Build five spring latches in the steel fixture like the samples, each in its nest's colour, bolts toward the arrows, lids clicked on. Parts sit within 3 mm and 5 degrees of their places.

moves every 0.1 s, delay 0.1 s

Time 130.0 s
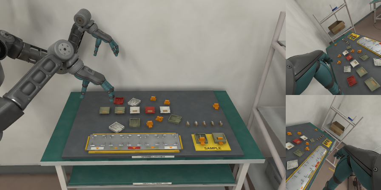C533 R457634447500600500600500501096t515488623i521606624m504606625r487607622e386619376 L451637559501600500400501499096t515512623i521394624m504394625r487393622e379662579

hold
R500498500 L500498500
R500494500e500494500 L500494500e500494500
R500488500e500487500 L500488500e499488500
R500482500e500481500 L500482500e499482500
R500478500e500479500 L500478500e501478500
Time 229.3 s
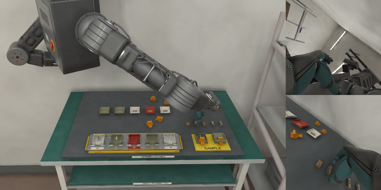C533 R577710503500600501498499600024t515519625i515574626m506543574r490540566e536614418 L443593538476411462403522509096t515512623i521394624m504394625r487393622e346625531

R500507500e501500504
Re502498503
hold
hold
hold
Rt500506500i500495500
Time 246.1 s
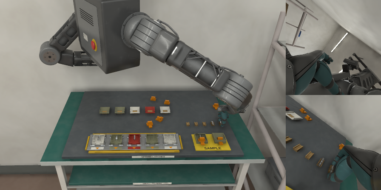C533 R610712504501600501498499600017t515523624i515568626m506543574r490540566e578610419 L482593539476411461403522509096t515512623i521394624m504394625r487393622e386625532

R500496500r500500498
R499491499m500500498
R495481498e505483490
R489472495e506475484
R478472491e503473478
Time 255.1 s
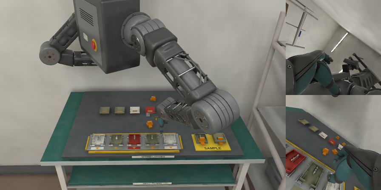C533 R532699478500600502498498600024t515520625i515574625m507543574r490540566e556602381 L482593539476411462403522509096t515512623i521394624m504394625r487393622e386625532

R564500524
R563500524
R563500524e528495526
R563500524
R563499524
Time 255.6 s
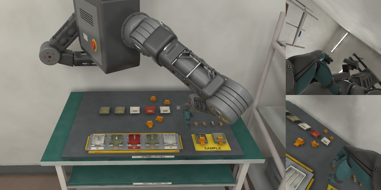C533 R565699491500600501498499600024t515520625i515574625m507543574r490540566e569600394 L482593539476411462403522509096t515512623i521394624m504394625r487393622e386625532

R562500523
R559502523
R550507519500499500500
R537512514
R521516508
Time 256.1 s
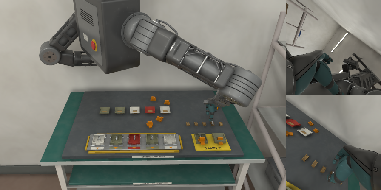C533 R595701503500600501497499600024t515520625i515574625m507543574r490540566e578601410 L482593539476411462403522509096t515512623i521394624m504394625r487393622e386625532

R508517503
R502513501
R500507500
R500502500
hold
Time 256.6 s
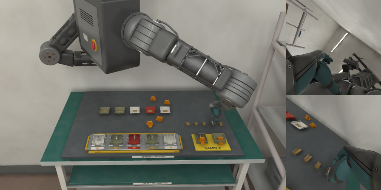C533 R599707504500600501497499600024t515520625i515574625m507543574r490540566e578605413 L482593539476411462403522509096t515512623i521394624m504394625r487393622e386625532

hold
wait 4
R500502500499501500500
R499505500
R499509500
R499513499
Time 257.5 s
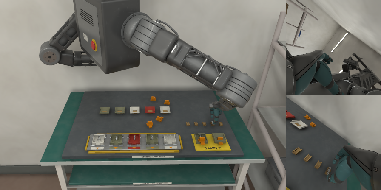C533 R599708504500600500498500600024t515520625i515574625m507543574r490540566e578606414 L482593539476411461403522509096t515512623i521394624m504394625r487393622e386625532

R500511500
R500507501500501500500
hold
hold
R500500499
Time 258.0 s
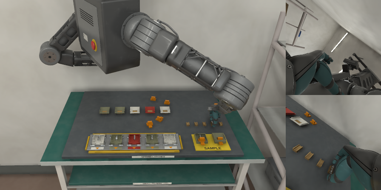C533 R599712504500600500499500600024t515520625i515574625m507543574r490540566e577608415 L482593539476411461403522509096t515512623i521394624m504394625r487393622e386625532

hold
Rt500506500i500495500
hold
Ri500495500
Rt500505500i500495500
Rt500501500i500498500
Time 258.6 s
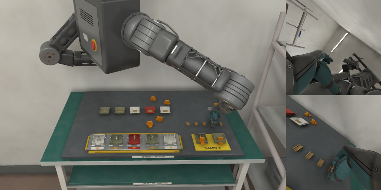C533 R599712504500600500499500600016t515525625i515570626m507543574r490540566e577608415 L482593539476411461403522509096t515512623i521394624m504394625r487393622e386625532

Rt500502499m500500499r500500499
Rm500500498
R500496500r500500498
R499491500m500500498
R496481497
R489473494e503478484
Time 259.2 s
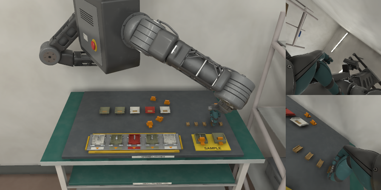C533 R599709504500600500499500600016t515525624i515570626m507543572r490540564e578605413 L482593539476411461403522509096t515512623i521394624m504394625r487393622e386625532

R479472487
R470478482
R462489478501500500500
R459496478
R458500478
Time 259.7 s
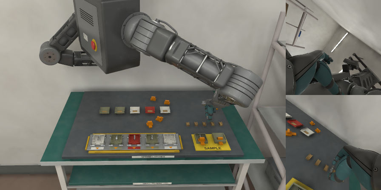C533 R584699495501600501499499600016t515525624i515570626m507543572r490540564e574597399 L482593539476411461403522509096t515512623i521394624m504394625r487393622e386625532

R459500478
R459501477
R459500477501499500500
R460500477
R460500477
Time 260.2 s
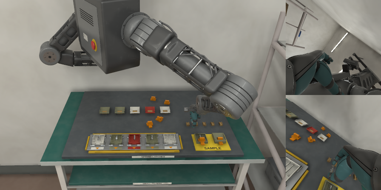C533 R563699483501600502498498600016t515525624i515570626m507543572r490540564e564597386 L482593539476411461403522509096t515512623i521394624m504394625r487393622e386625532

R459500477
R459501477501500500500
R463503479
R468507482
R478512488
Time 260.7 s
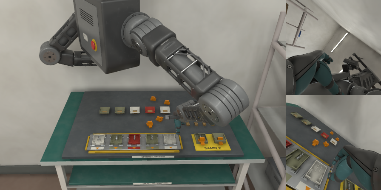C533 R542699471501600503498497600016t515525624i515570626m507543572r490540564e555595377 L482593539476411461403522509096t515512623i521394624m504394625r487393622e386625532

R487515493
R495512497
R499508499
hold
hold
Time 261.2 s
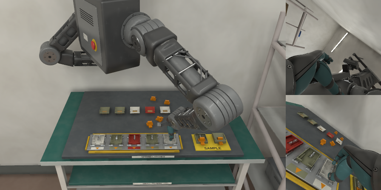C533 R537705469501600503498497600016t515525624i515570626m507543572r490540564e553598377 L482593539476411461403522509096t515512623i521394624m504394625r487393622e386625532

R500500500
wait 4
R500501500
R500502500500501500500
R499505500
R499507500
R500508501
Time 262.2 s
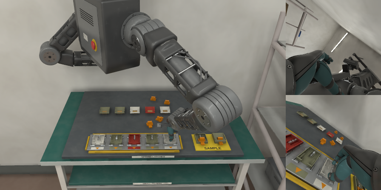C533 R537707468501600503499497600016t515525624i515570626m507543572r490540564e552600378 L482593539476411461403522509096t515512623i521394624m504394625r487393622e386625532

R500507501500500501500
R500506500
hold
R500501500
hold
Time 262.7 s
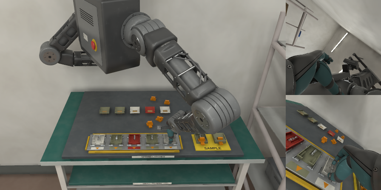C533 R537710469500600503499497600016t515525624i515570626m507543572r490540564e552602378 L482593539476411461403522509096t515512623i521394624m504394625r487393622e386625532

hold
Rt500501500
Rt500501500i500499500
Rt500498500i500502500
Rt500497500i500504500
Ri500503500
Rm500500501r500500501
Rt500499500m500500502
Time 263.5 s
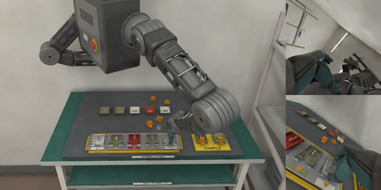C533 R537710469500600503499497600021t515522624i515573626m507543572r490540564e552602378 L482593539476411461403522509096t515512623i521394624m504394625r487393622e386625532

Rt500499500r500500502
R500500500502500500500i500499499
R500499499504500500500
R500498499506501500500
R501498499507501500500
R500498499508500500500m500500501e486501492
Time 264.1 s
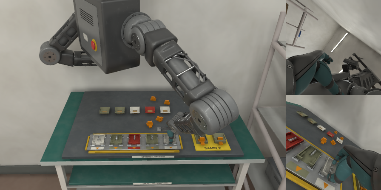C533 R537709469500600509499491600021t515522624i515572625m507543574r490540566e549602376 L482593539476411461403522509096t515512623i521394624m504394625r487393622e386625532

R499497500508500500500
R499498498507500500500
R500500497504500500500
R501500499502500499500
R502499506502500499500
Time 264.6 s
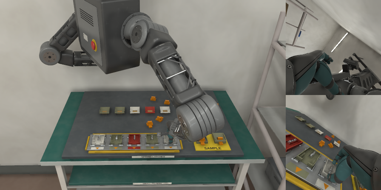C533 R537708468499598520498480598021t515522624i515572625m507543574r490540566e539603372 L482593539476411461403522509096t515512623i521394624m504394625r487393622e386625532

R499500510
R500500512
R501500513
R500500509
R499500505
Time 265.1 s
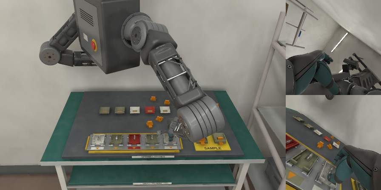C533 R537708474500598521498479598021t515522624i515572625m507543574r490540566e543606375 L482593539476411462403522509096t515512623i521394624m504394625r487393622e386625532

R499499501
R500498500
R499496501498500500500
R500494499495500500500
R502492497492500500500
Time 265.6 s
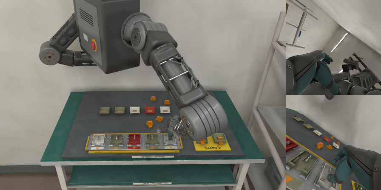C533 R536707474500598519499481598022t515521624i515572625m507543574r490540566e548603376 L482593539476411462403522509096t515512623i521394624m504394625r487393622e386625532

R501491496490500500500
R500491496489500500500
R499494496491499500500
R499496498495499501500
R500498499498500501500
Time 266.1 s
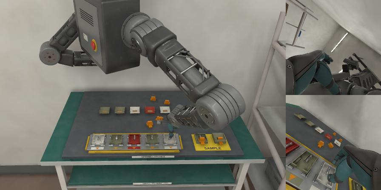C533 R537703472501600503498497600022t515521624i515572625m507543574r490540566e556598379 L482593539476411462403522509096t515512623i521394624m504394625r487393622e386625532

R500499500499500500500
hold
hold
hold
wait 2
R500501500501500500500
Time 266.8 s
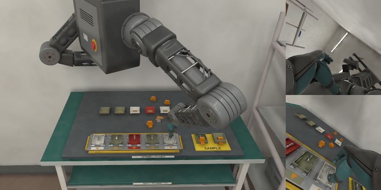C533 R537703472500600502498498600022t515521624i515572625m507543574r490540566e556598379 L482593539476411461403522509096t515512623i521394624m504394625r487393622e386625532

R500503500503500500500
R500507500508501500500
R500510501511501500500
R499509503512500500500
R500507502510499500500
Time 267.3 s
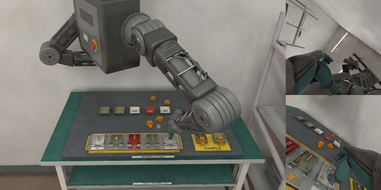C533 R537706473500599516499484599021t515521624i515572625m507543574r490540566e550602377 L482593539476411461403522509096t515512623i521394624m504394625r487393622e386625532

R500507497505500500500e478509492
R500505496502500500500e487505496
R501502501
R500500504
R500500505
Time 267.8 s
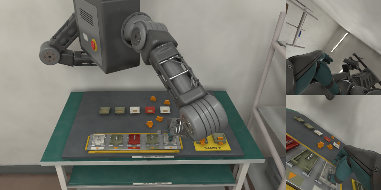C533 R537708473500598521498479598021t515521624i515572625m507543574r490540566e544605375 L482593539476411461403522509096t515512623i521394624m504394625r487393622e386625532

R500500504
R500500504
hold
hold
R501500501
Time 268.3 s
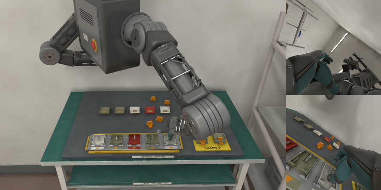C533 R537708474500598521498479598022t515520624i515572625m507543574r490540566e546605376 L482593539476411462403522509096t515512623i521394624m504394625r487393622e386625532

Rt501501500
R502500501
Rt501502500
R501500500
Rt500503500
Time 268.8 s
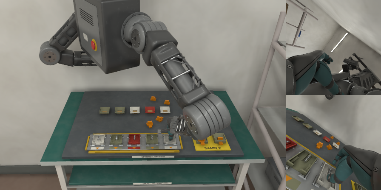C533 R537708475500598521498479598023t516520624i515572625m507543574r490540566e546605376 L482593539476411462403522509096t515512623i521394624m504394625r487393622e386625532

hold
R500499500
R500496499498500500500
R500494499496500500500
R501493499494500500500
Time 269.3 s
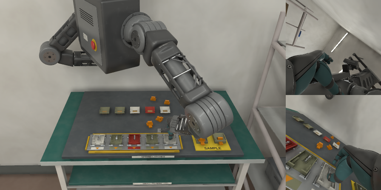C533 R538706474500598518498482598021t516522624i515572625m507543574r490540566e550602377 L482593539476411461403522509096t515512623i521394624m504394625r487393622e386625532

R499494497493500500500t500499500
R499494497492500500500
R499494497492500500500
R500494498492499500500
R499495498494499500500
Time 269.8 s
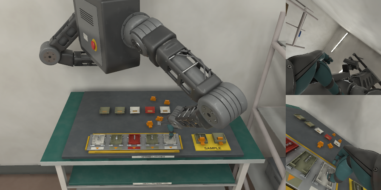C533 R537703472500600505498495600021t515521624i515572625m507543574r490540566e558597381 L482593539476411462403522509096t515512623i521394624m504394625r487393622e386625532

R499497499497500500500
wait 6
Ri500501501
Rt499496501i500506502m499500505
Rt499485501i503516502m498506524
Rt500474500i506526500m498530544
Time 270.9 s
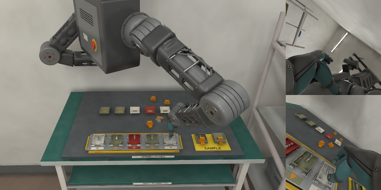C533 R537702472500600502498498600025t515519625i515576626m506543577r490540566e558597381 L482593539476411461403522509096t515512623i521394624m504394625r487393622e386625532

Rt500472498i505524498m501554544
Rt501479497i503514498m503552528
Ri503508498m500535507
Rt500496499m500518500
hold
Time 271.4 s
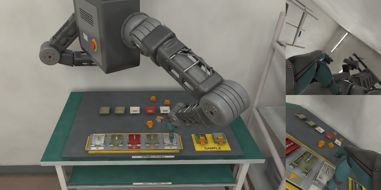C533 R537702472500600502498498600096t515488623i523605625m507599625r490540566e558597381 L482593539476411461403522509096t515512623i521394624m504394625r487393622e386625532

hold
hold
R500498500t500507501i500493501m500492500
R500495501t500512501i500488501m500488500
R500492503t500514501i500487501m500488500
